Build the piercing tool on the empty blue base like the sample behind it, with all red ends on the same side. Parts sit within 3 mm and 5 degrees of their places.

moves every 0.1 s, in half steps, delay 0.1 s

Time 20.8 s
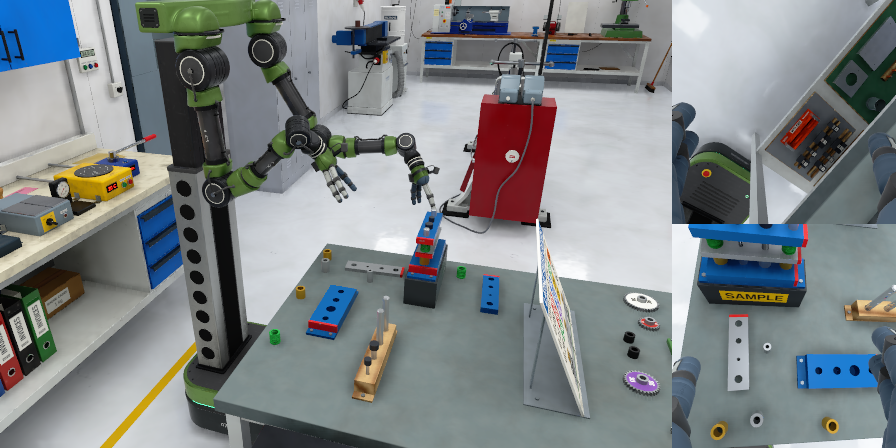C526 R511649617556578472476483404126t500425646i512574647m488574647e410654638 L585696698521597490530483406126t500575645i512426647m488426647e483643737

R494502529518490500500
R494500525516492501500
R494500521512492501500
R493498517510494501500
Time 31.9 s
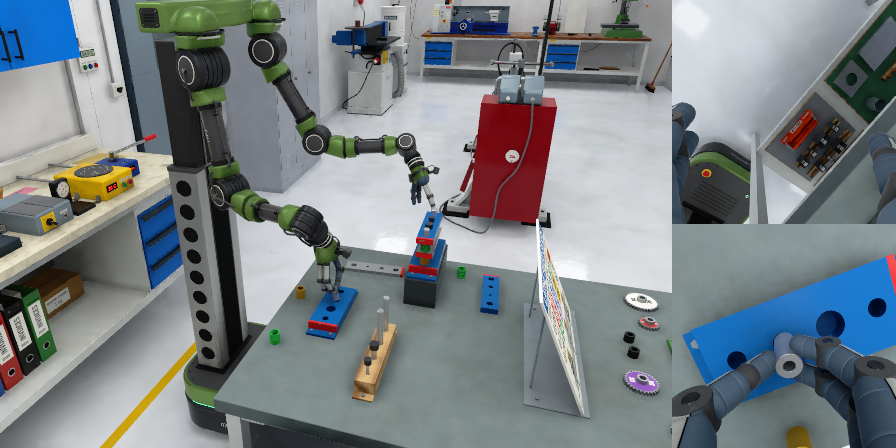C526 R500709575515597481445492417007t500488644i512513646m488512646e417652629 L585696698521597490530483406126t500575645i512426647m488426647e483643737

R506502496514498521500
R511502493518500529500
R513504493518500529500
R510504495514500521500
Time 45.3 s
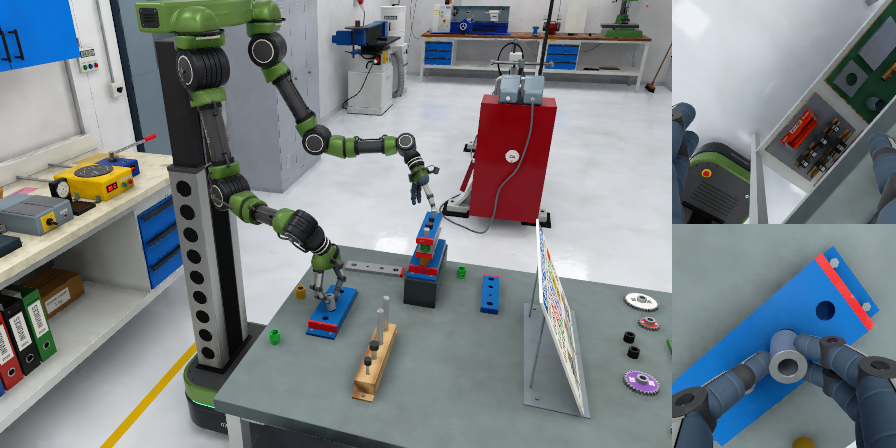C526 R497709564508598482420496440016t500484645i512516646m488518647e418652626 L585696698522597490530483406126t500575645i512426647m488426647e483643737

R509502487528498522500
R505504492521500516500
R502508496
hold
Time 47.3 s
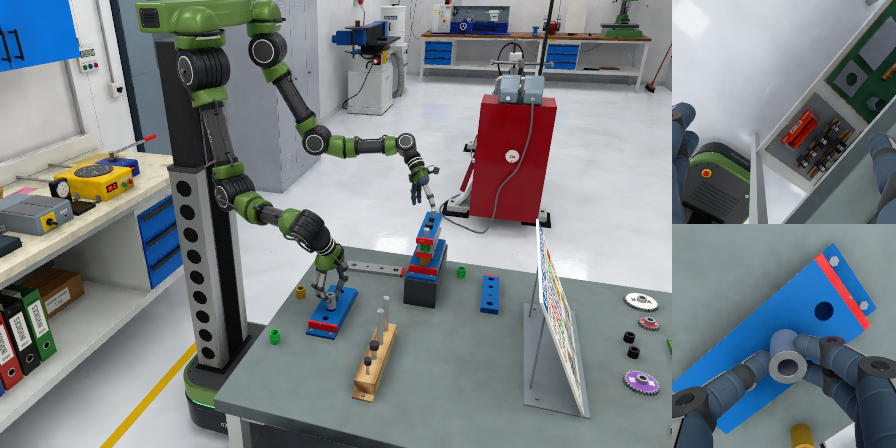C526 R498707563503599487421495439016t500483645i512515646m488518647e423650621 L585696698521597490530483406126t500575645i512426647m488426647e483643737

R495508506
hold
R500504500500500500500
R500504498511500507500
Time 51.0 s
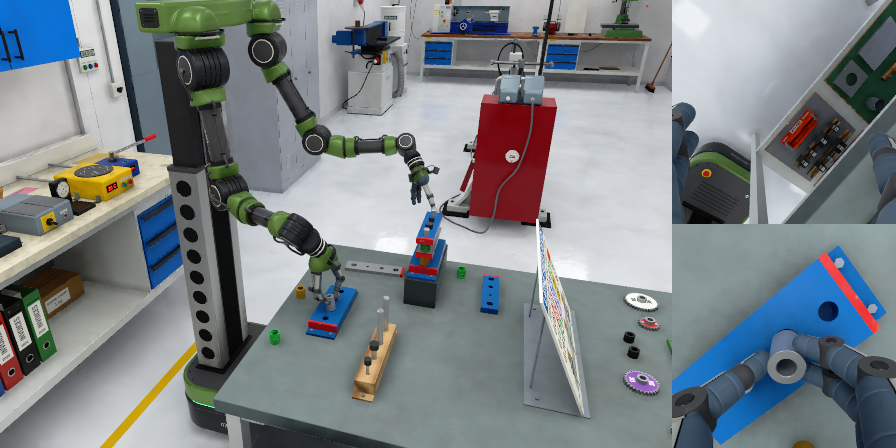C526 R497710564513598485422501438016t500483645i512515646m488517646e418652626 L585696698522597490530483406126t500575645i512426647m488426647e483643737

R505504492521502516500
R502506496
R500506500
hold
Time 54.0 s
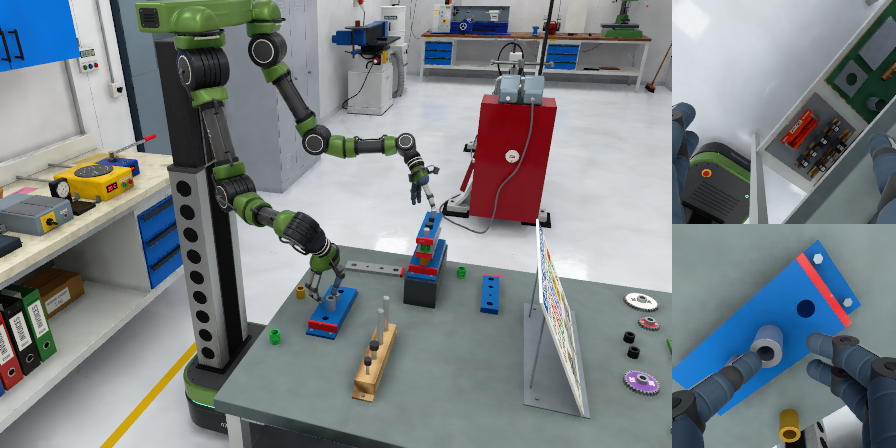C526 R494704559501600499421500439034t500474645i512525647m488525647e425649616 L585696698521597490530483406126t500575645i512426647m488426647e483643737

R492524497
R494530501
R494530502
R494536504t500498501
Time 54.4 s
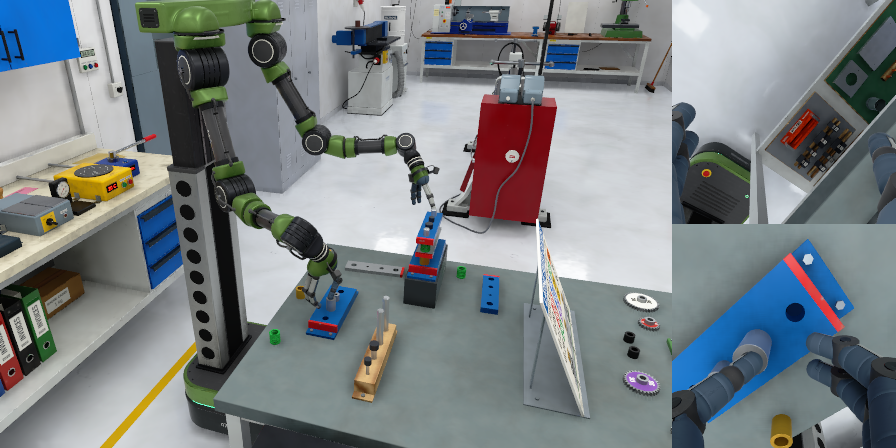C526 R493707558500600500421500439032t500475645i512525647m488525647e425648615 L585696698522597490530483406126t500575645i512426647m488426647e483643737

R493542507t500497502
R494546504t500494503
R492550505t500493504
R492554505t500491504
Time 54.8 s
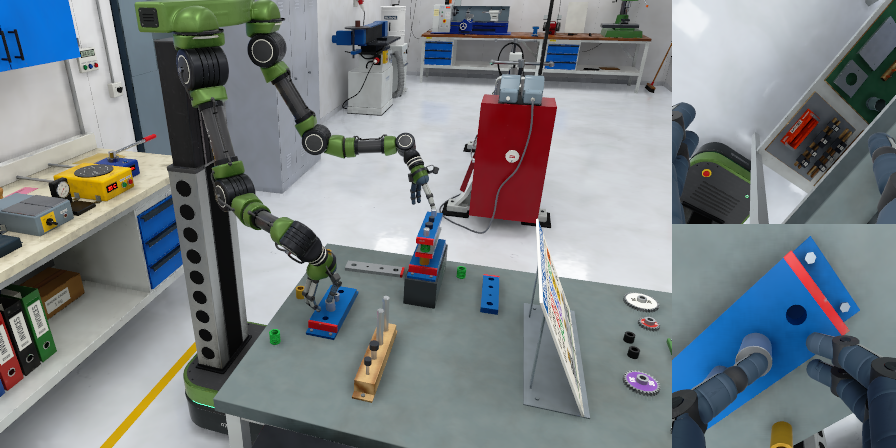C526 R493710558502600500421501439029t500479643i512525647m488525647e425648615 L585696699522597489530483406126t500575645i512426647m488426647e483643737

R490552505t500490504
Rt500490504
Rt500489505
R492532503t500488505
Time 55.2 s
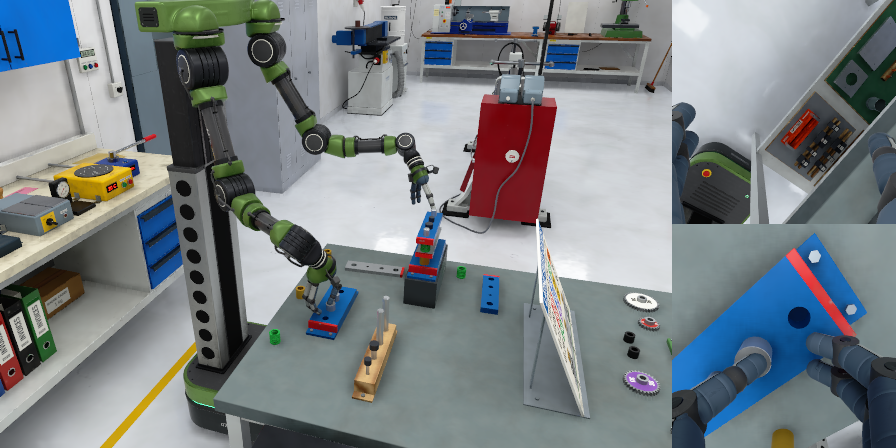C526 R493712558503600500421502439030t500478643i512525647m488525647e425648615 L585696699522597489530483406126t500575645i512426647m488426647e483643737

R494520501t500487505
R496508500t500487505
R498494498t500487505
R500478500t500487504
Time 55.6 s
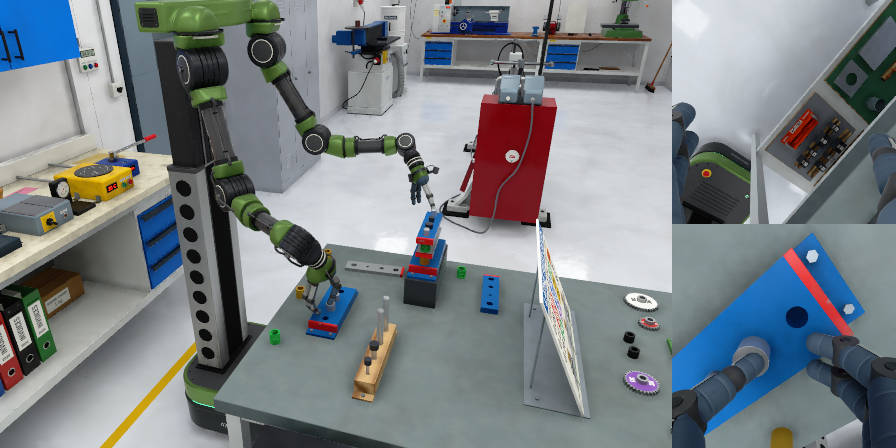C526 R492712558502600500421502439032t500476645i512525647m488525647e425648615 L585696699522597489530483406126t500575645i512426647m488426647e483643737

R500464500
R502466502
Rt500492500
Rt500503498
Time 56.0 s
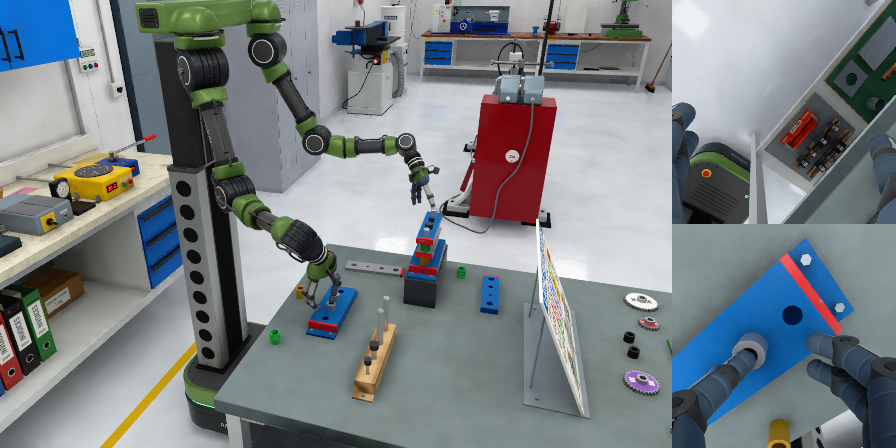C526 R492708557500600500421500439042t500466649i512525647m488525647e425649615 L585696698522597490530483406126t500575645i512426647m488426647e483643737

Rt500508497
Rt500509498
hold
R502486500500498498500t500504498i500498499m500498499
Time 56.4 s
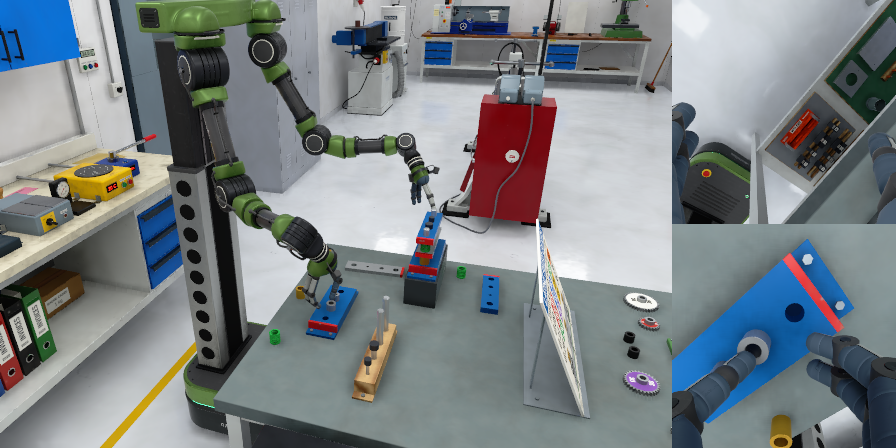C526 R493707558500600500421500439037t500471646i512525647m488525647e425648615 L585696698522597490530483406126t500575645i512426647m488426647e483643737

R510464495498498496500t500503499i500499499m500499499
R529442486493494489500i500499500
R554428473486490481500
R575426462480484476500
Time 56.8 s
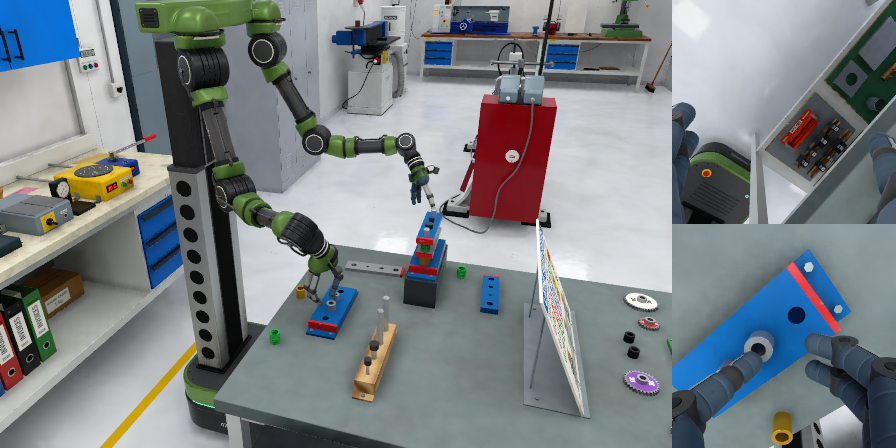C526 R495702557502600498422501438032t500475645i512524646m488523646e425648614 L585696698521597490530483406126t500575645i512426647m488426647e483643737

R590430452476482474500
R600438445474482476500
R606446443476484480500
R605450441481488486500
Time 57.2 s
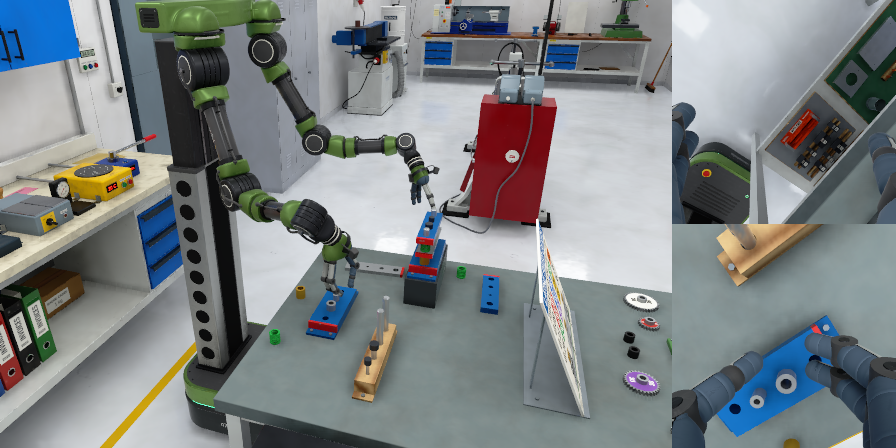C526 R509691549517598487428503430032t500475645i512524647m488524646e431645609 L585696698521597490530483406126t500575645i512426647m488426647e483643737

R606454443485492491500
R594460448490494495500
R575468460
R550478474496498496500m500500501
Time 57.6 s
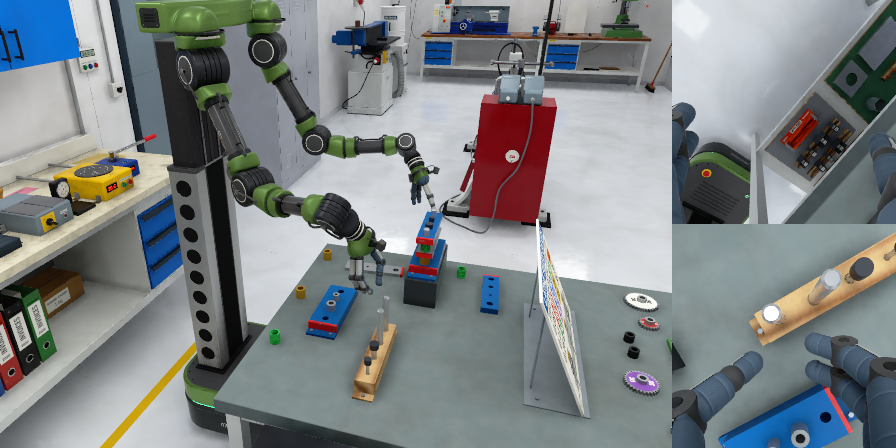C526 R528683538524595479433500426032t500475645i512524647m488524646e443636600 L585696698521597490530483406126t500575645i512426647m488426647e483643737

hold
R508494497
hold
hold
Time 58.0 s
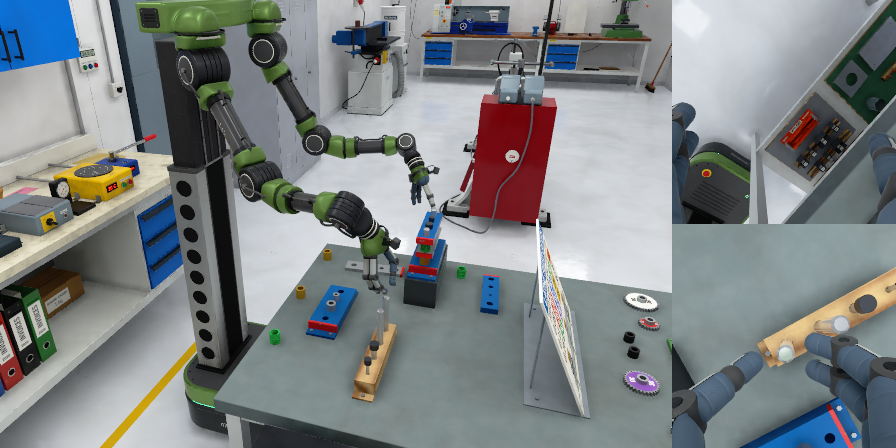C526 R534680535525594477433500425032t500475645i512524647m488524647e448632596 L585696698521597490530483406126t500575645i512426647m488426647e482643737

hold
hold
hold
R498514502
R500530502t500504501i500495500m500495500
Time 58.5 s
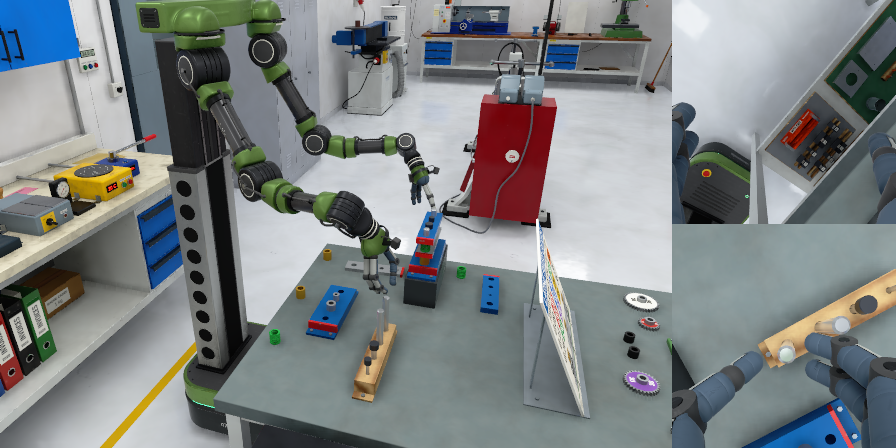C526 R535681535526594477433500425032t500475645i512524647m488524647e448632596 L585696698521597490530483406126t500575645i512426647m488426647e483643737

R500544502
R500548502t500502500i500498500m500499500
R498546502t500506498i500495499m500494499
R498538502t500502500i500498500m500499500
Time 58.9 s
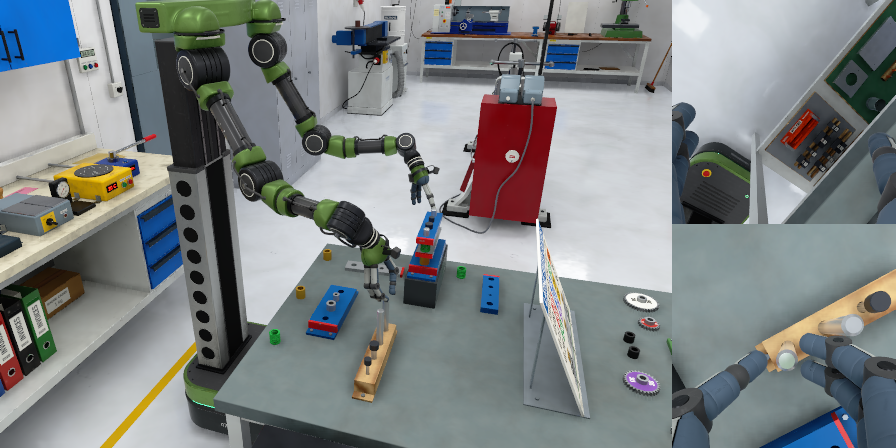C526 R535688535526594477433500425025t500478646i512520647m488520647e448631596 L585696698521597490530483406126t500575645i512426647m488426647e483643737

R498522502t500501500
Rm500501500
hold
hold
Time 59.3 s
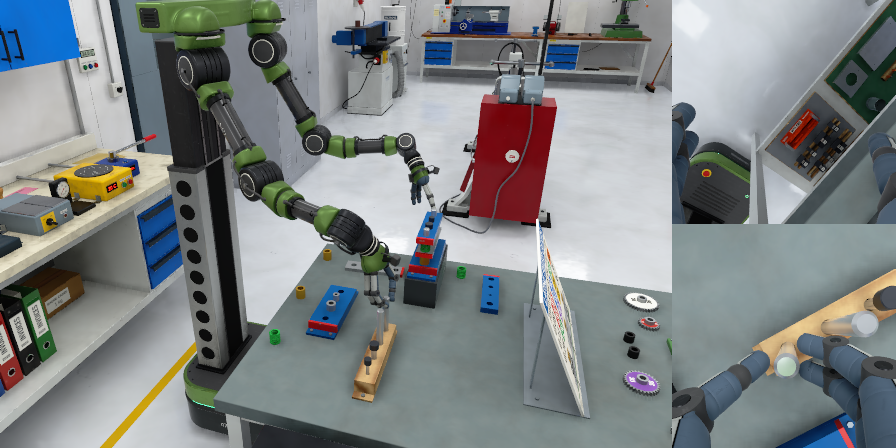C526 R535692535526594477433500425021t500480645i512518647m488519647e448631596 L585696698521597490530483406126t500575645i512426647m488426647e483643737

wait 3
R498496504
hold
hold
R498498502
hold
hold
Rt500504500i500495500m500496500
Rt500505500m500495500
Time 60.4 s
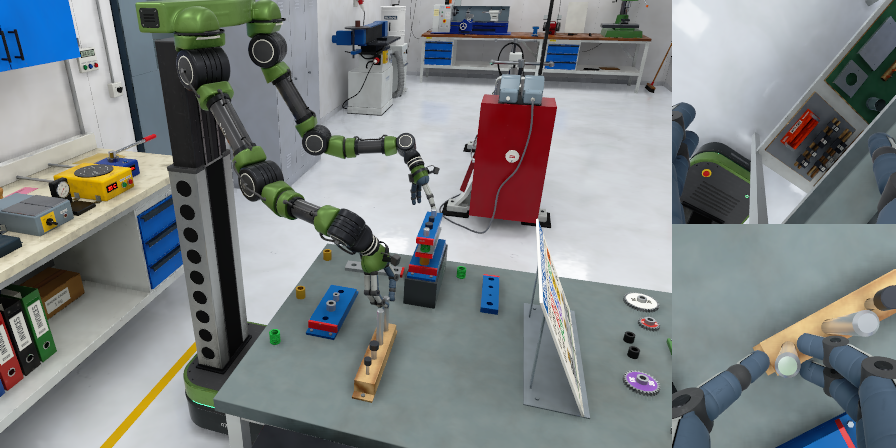C526 R535692535526594477433500425021t500480645i512518647m488519647e448631596 L585696698521597490530483406126t500575645i512426647m488426647e483643737

Rt500505500i500495500m500495500
Rt500505500i500494500m500495500
Rt500505500i500494500m500497500
Rt500500499i500494500m500499500
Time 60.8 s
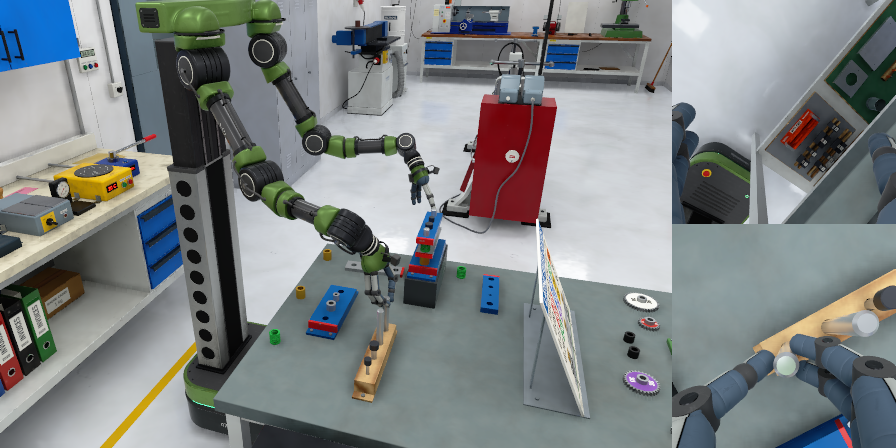C526 R535692535526594477433500425011t500485646i512512647m488515647e448631596 L585696698521597490530483406126t500575645i512426647m488426647e483643737

Rt500503499i500497499m500496499
Rt500510496i500494497m500491497
Rt500514494i500492495m500489495
Ri500492496
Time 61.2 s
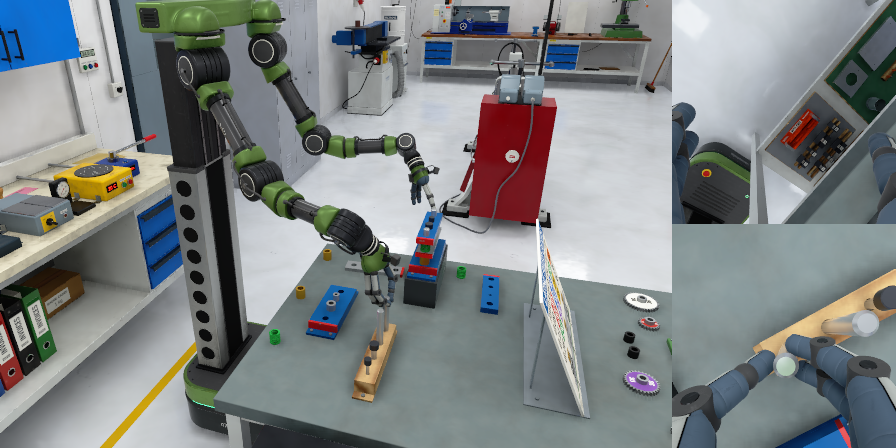C526 R535692535526594477433500425008t500486645i512510647m488514647e448631596 L585696698521597490530483406126t500575645i512426647m488426647e483643737

R498494502t500512495m500488496
R498476502m500488496
R498456502
R498440502t500513495i500491497m500486495
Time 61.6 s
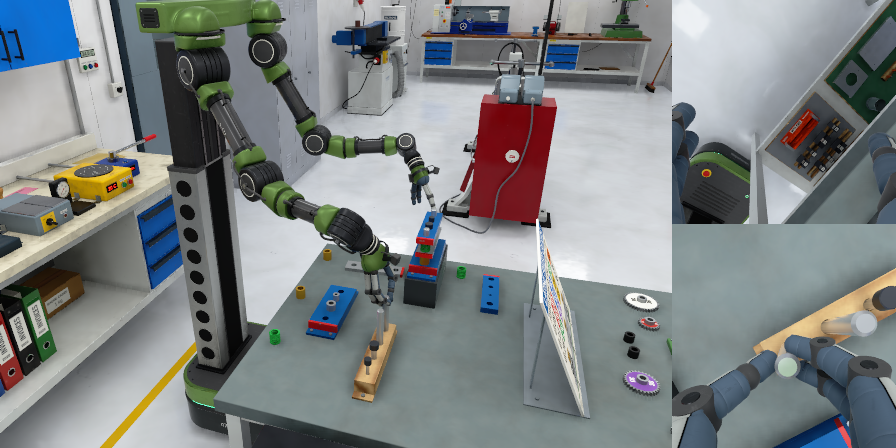C526 R535691535526594477433500425007t500487645i512509646m488514647e448631596 L585696698521597490530483406126t500575645i512426647m488426647e483643737

R497434506t500515494i500490496m500485494
R486438523t500516492i500489495m500484493
R476446544
R460456572500498502500t500515493m500483493
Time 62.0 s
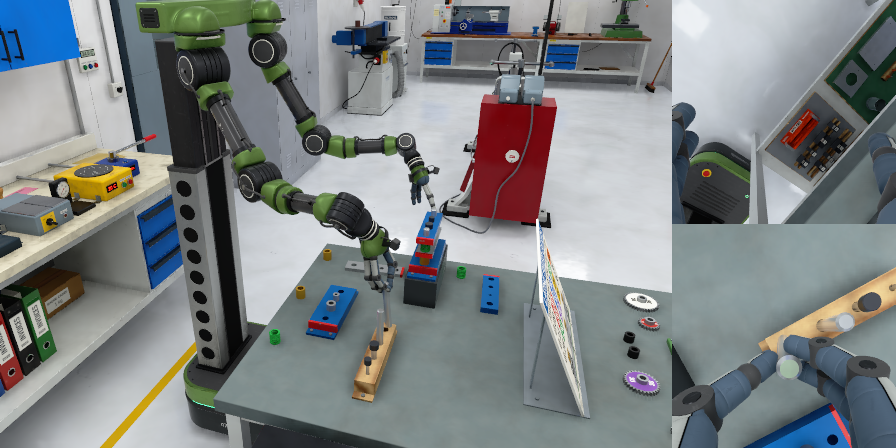C526 R534681536526594477433500425005t500489644i512508646m488514647e447632597 L585696698521597490530483406126t500575645i512426647m488426647e483643737

R447460591500496502500i500491496
R439464608502490502500
R433470614502486502500
R432486616500482504500
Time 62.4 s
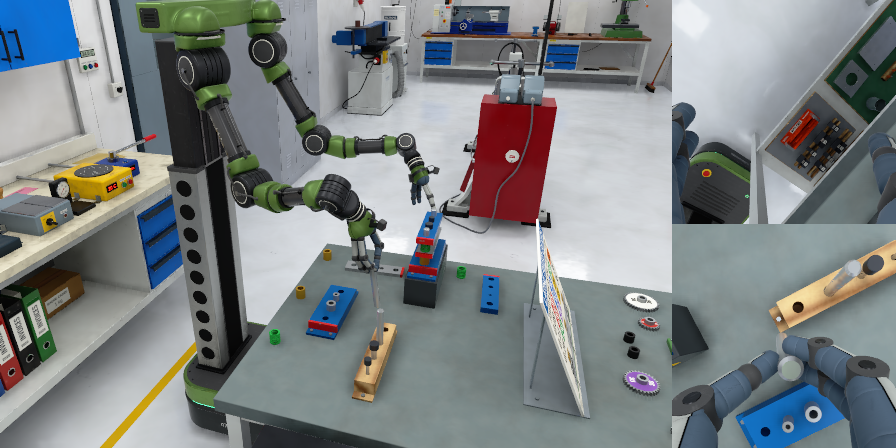C526 R525674552526594478436500423005t500489644i512508646m488515647e440641607 L585696698521597490530483406126t500575645i512426647m488426647e483643737

R432506618501482506500
R433522614501484506500
R435528610501488506500
R444530595500492504500m500481492
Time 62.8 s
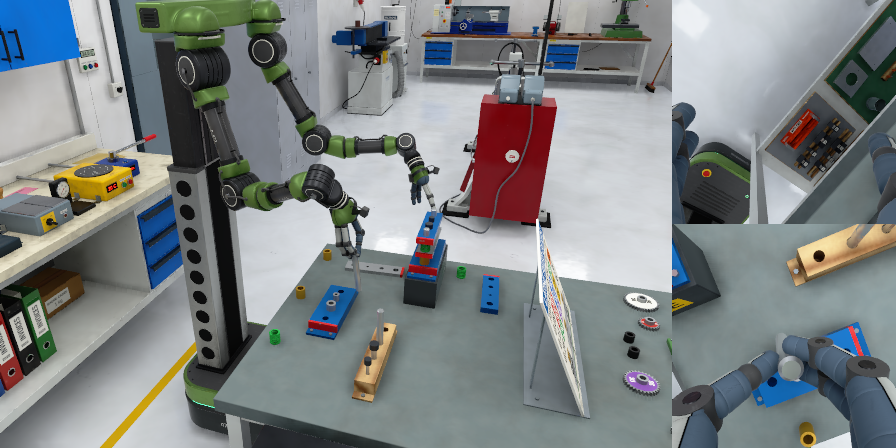C526 R514676571525595481444498417005t500489644i512508646m488515647e429649619 L585696698521597490530483406126t500575645i512426647m488426647e483643737

R452528578500494502500
R465528557500496502500
R475526540
R486518523
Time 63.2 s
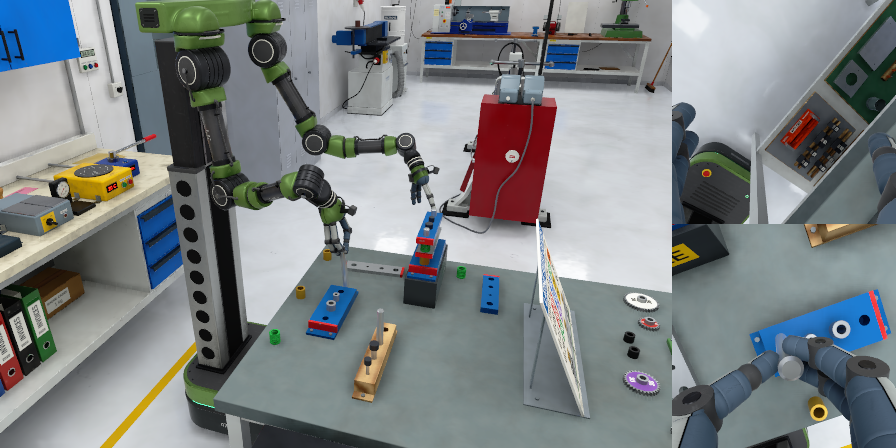C526 R506681584524595481447497415005t500489644i512508646m488515647e419652629 L585696698521597490530483406126t500575645i512426647m488426647e483643737

R493508511
hold
hold
hold
R500504500499500510500
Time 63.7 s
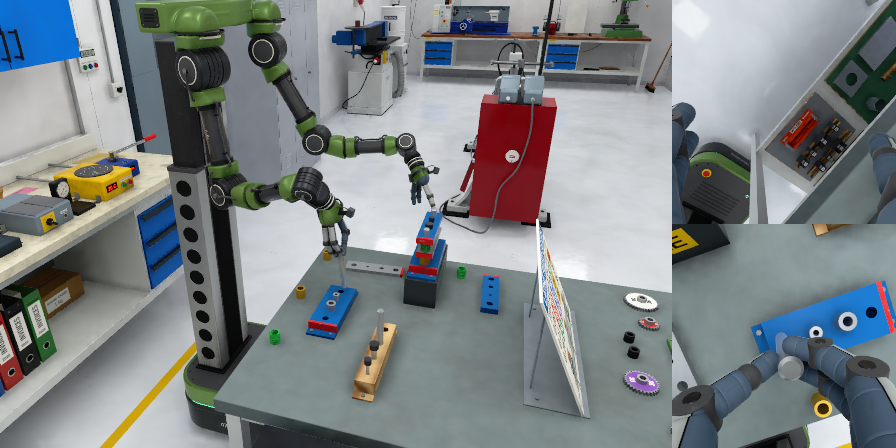C526 R506683586524595481447497415005t500489644i512508646m488515647e416653632 L585696698521597490530483406126t500575645i512426647m488426647e483643737

R502514500498500518500
R504518502500500518500t500513494m500481491
R502518502
R500518502
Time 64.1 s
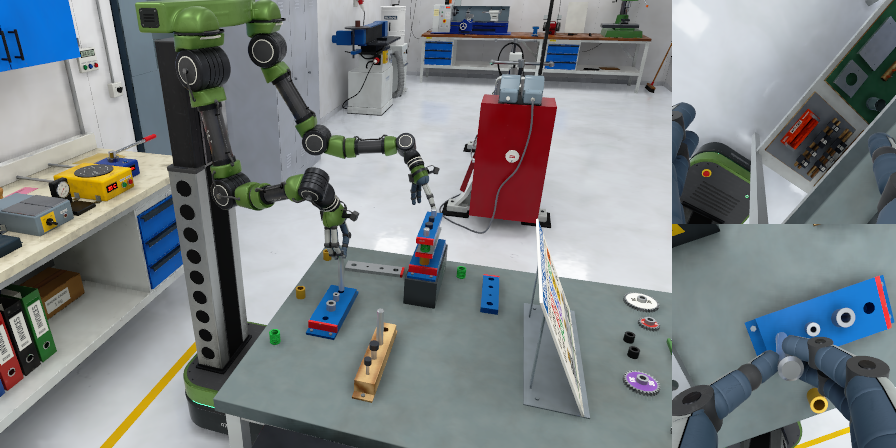C526 R506686586516597481448492415005t500489644i512507646m488515647e419652630 L585696698521597490530483406126t500575645i512426647m488426647e483643737

R496518500
R494520502
R496522500
R498518500t500513495i500492497m500481491
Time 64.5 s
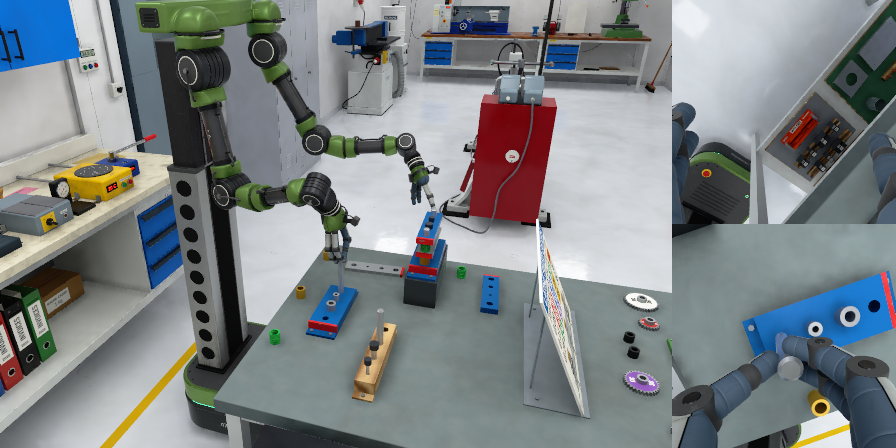C526 R506689586515597481448492415005t500489644i512507645m488514647e419652630 L585696698521597490530483406126t500575645i512426647m488426647e483643737

R500514500
hold
hold
hold
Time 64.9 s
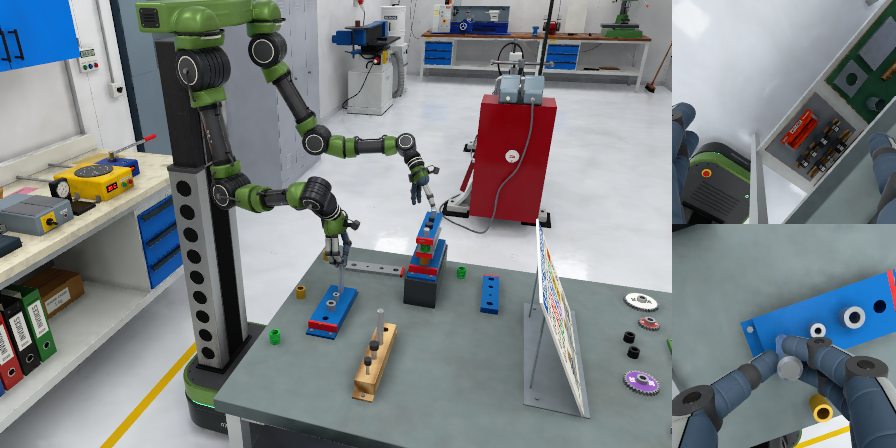C526 R506692586515597481448492415005t500488644i512507646m488514647e419652630 L585696698521597490530483406126t500575645i512426647m488426647e483643737

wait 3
R498500500
hold
hold
Rt500510496i500495498m500485494
Rt500503499i500498499m500495498
Rt500499500i500501500m500501500
Rt500498500i500502500m500502500
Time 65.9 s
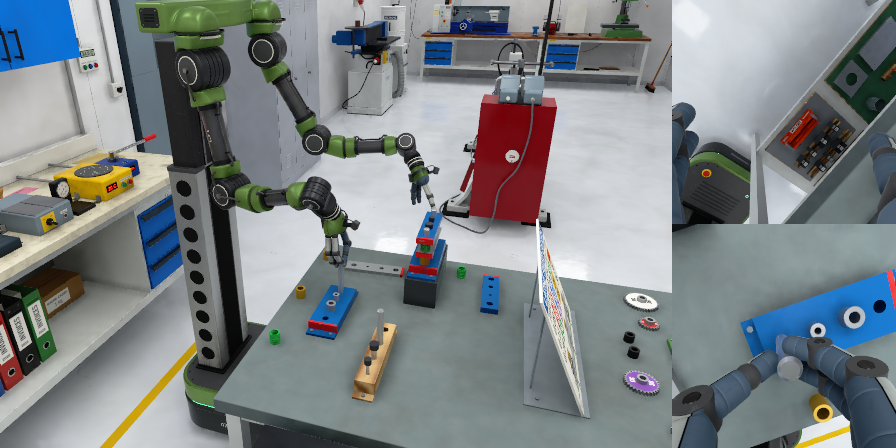C526 R506692586515597481448492415006t500488645i512507646m488515647e419652630 L585696698521597490530483406126t500575645i512426647m488426647e483643737

Rt500497500i500504500m500503500
Rt500496500i500505500m500503500
Rt500494500i500510500m500503499
Rt500496501i500508501
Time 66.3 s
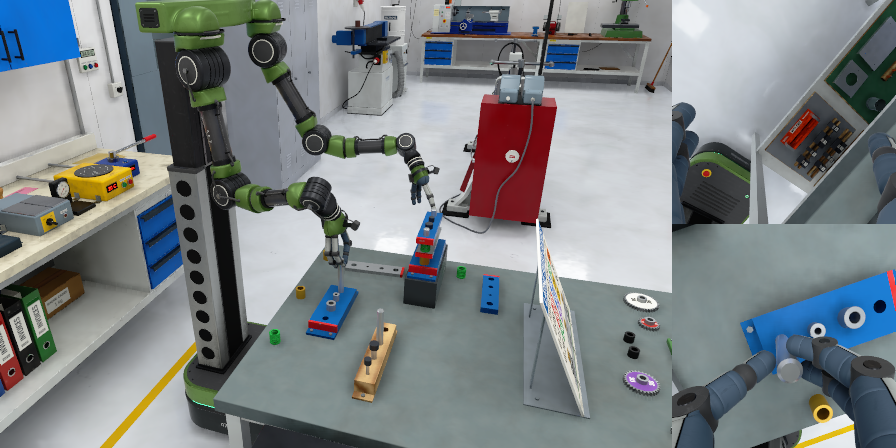C526 R506692586515597481448492415014t500484645i512511646m488519647e419652630 L585696698521597490530483406126t500575645i512426647m488426647e483643737

Rm500499500
Rm500499500
hold
hold
hold
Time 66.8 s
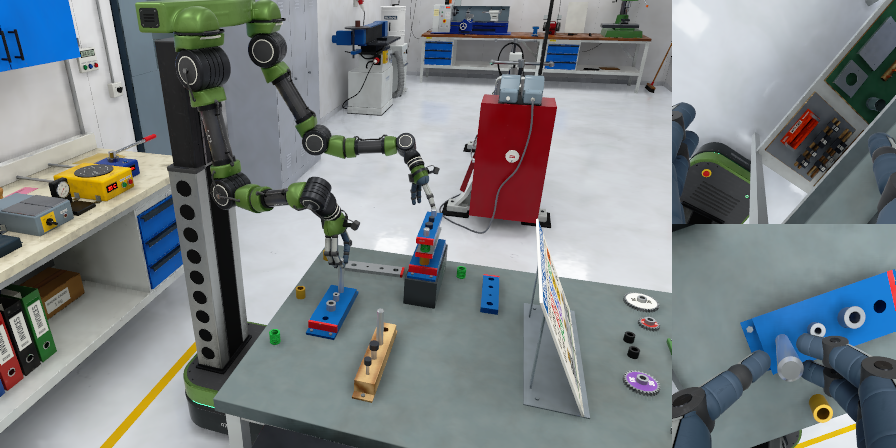C526 R506692586515597481448492415021t500481646i512518647m488519647e419652630 L585696698521597490530483406126t500575645i512426647m488426647e483643737

R498474500t500498500i500502500m500502500
R498450498
R504436482
R513440459498502498500t500496500i500504500m500503500
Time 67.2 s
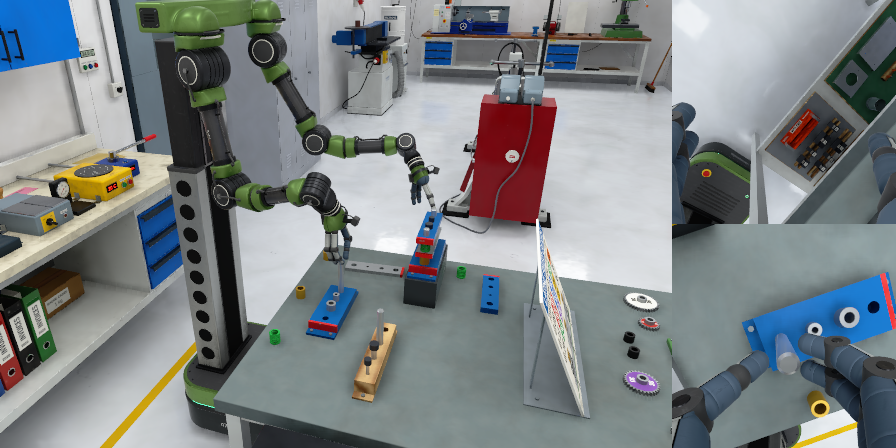C526 R506687585515597481448492415023t500479646i512520647m488520647e419652630 L585696698521597490530483406126t500575645i512426647m488426647e483643737

R524454426498504498500t500496500i500504500m500504500
R534466399500508498500
R540478378500510496500m500502500
R543482372499510494500
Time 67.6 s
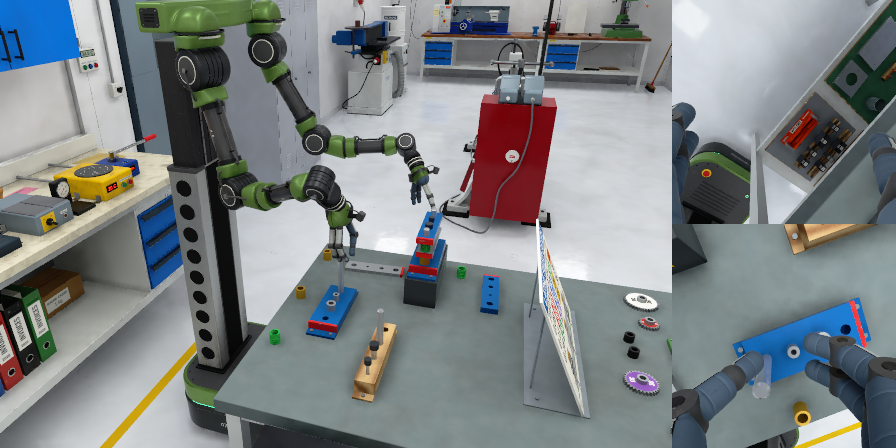C526 R511680572516597480445492417031t500476646i512523647m488524647e427650623 L585696698521597490530483406126t500575645i512426647m488426647e483643737

R543488370499512492500
R543490370499516490500
R545496372499524488500
R546500374499530486500
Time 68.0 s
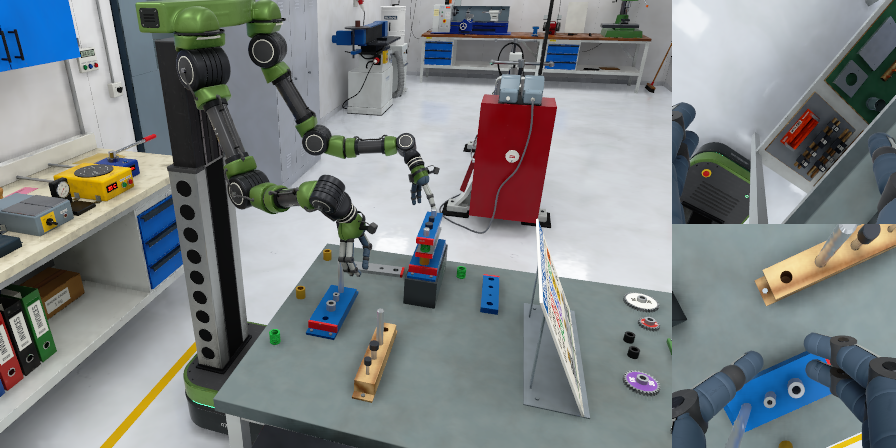C526 R519678550518596479438495422031t500475646i512524647m488524647e437643609 L585696698521597490530483406126t500575645i512426647m488426647e483643737

R548506378499532486500
R544508382497532488500
R538508402495524490500
R528504425496516494500
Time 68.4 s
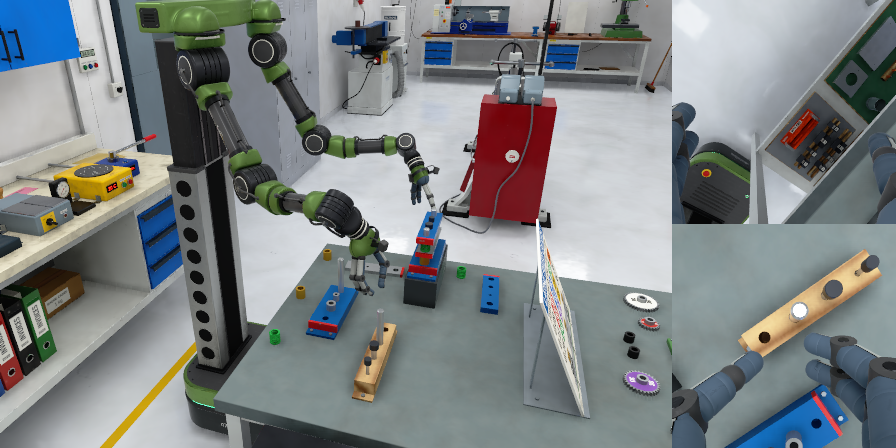C526 R527680528521595476425499434031t500475646i512524647m488524647e444634596 L585696698522597490530483406126t500575645i512426647m488426647e483643737

R515502459
R507498483498504498500
R500498498
R498498502
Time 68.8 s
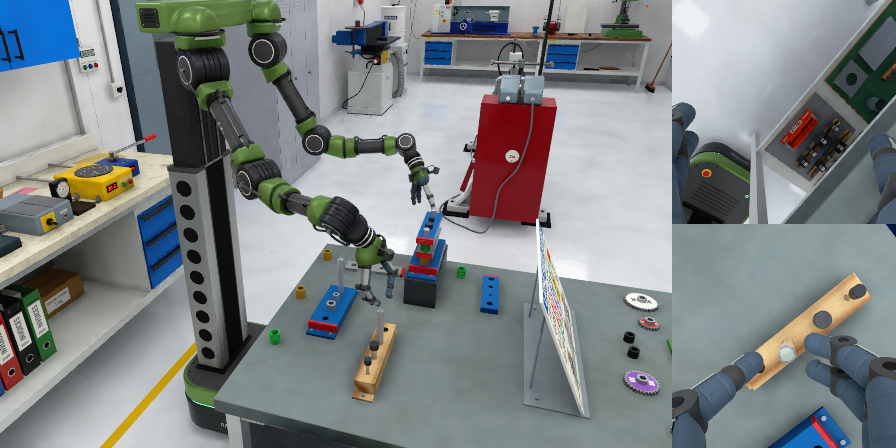C526 R530680520521594473422500438031t500475646i512524647m488524647e448628590 L585696698521597490530483406126t500575645i512426647m488426647e483643737

hold
hold
R500514502
R500532502t500505500i500495500m500495500
R500546504t500504499i500497499m500497499
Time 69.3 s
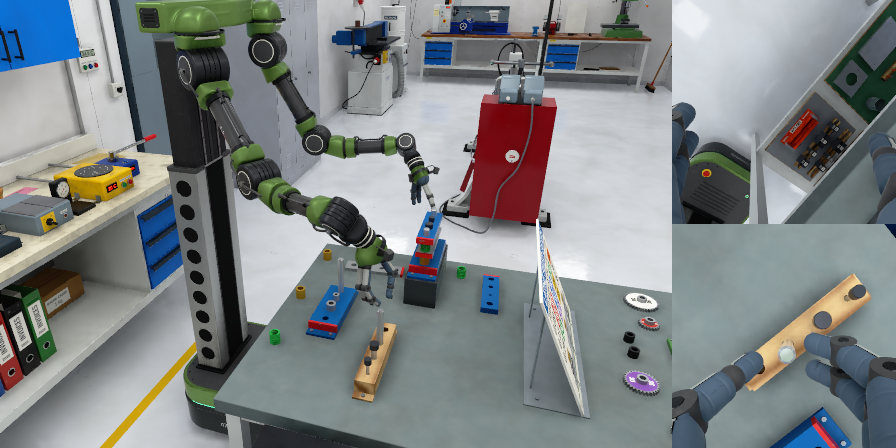C526 R530681520521594473421500438031t500475646i512524647m488524647e448628590 L585696698521597490530483406126t500575645i512426647m488426647e483643737

R498550504t500509497i500493498m500493498
R498544502t500502500i500498500m500498500
R496536502t500507498i500495499m500495499
R498522502t500498501i500500501m500500501
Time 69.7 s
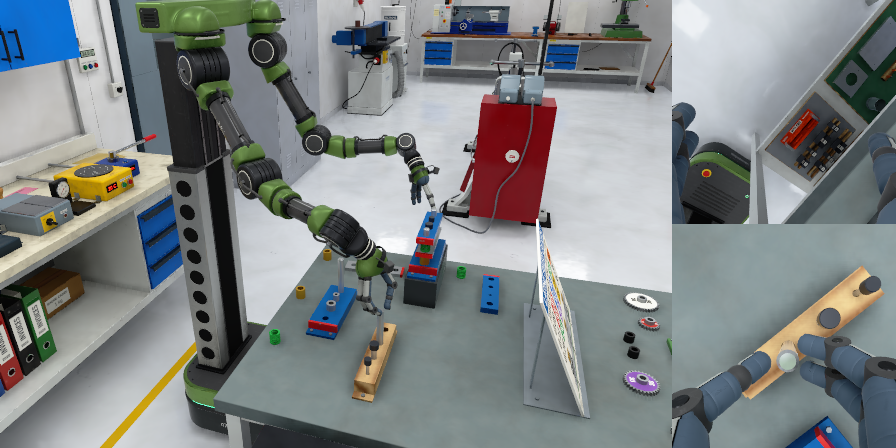C526 R530689520521594473421500438019t500482644i512518646m488519646e448627590 L585696698521597490530483406126t500575645i512426647m488426647e483643737

Rt500504499i500497499m500497499
Rt500496502i500502501m500502501
Rt500497501m500501501
hold
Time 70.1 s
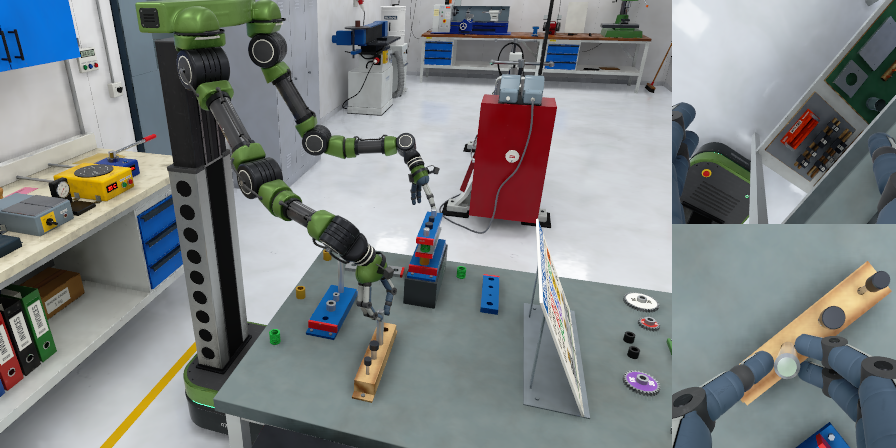C526 R530692520521594473421500438016t500483644i512517646m488517646e448627590 L585696698521597490530483406126t500575645i512426647m488426647e483643737

hold
hold
hold
R498496504
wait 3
Rt500504500i500496500m500495500
Rt500505500i500495500m500494500
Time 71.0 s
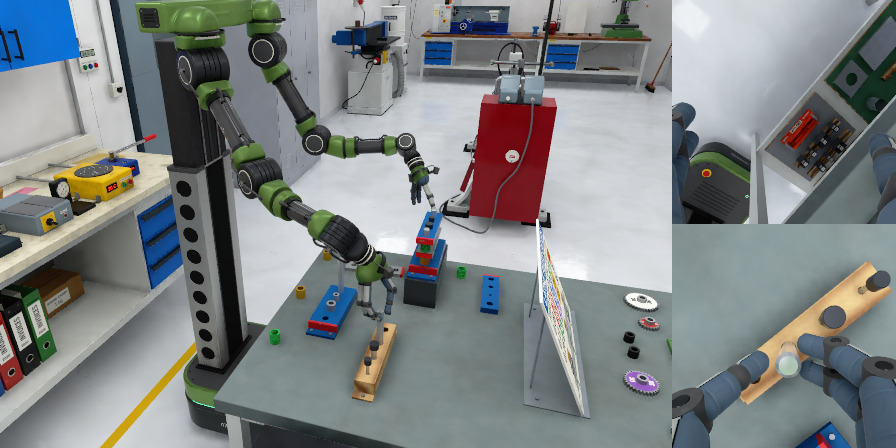C526 R530692521521594473421500438022t500480645i512519647m488519647e448627590 L585696698521597490530483406126t500575645i512426647m488426647e483643737

Ri500495500
Rt500505500i500495500m500494500
Rt500505500i500495500m500499500
Rt500499500i500495500
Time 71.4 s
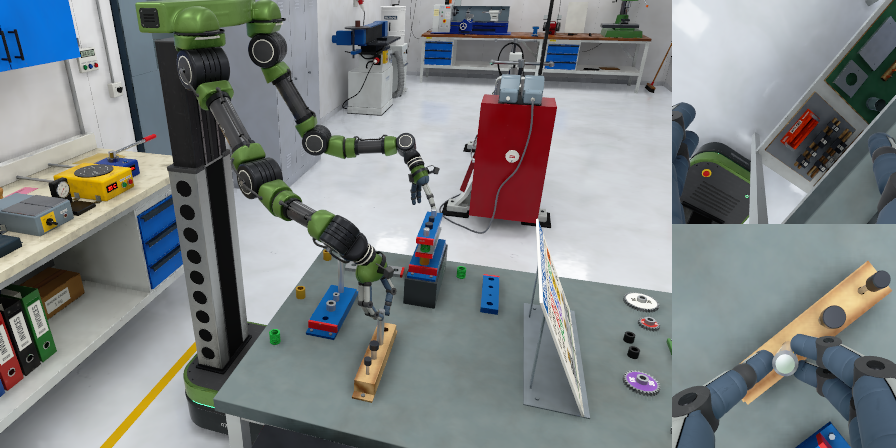C526 R530692521521594473421500438011t500485646i512513647m488514647e448627590 L585696698521597490530483406126t500575645i512426647m488426647e483643737

Rt500503499i500498499m500495498
Rt500509496i500494497m500490496
R498494502t500514494i500492496m500488495
R498476502m500490496
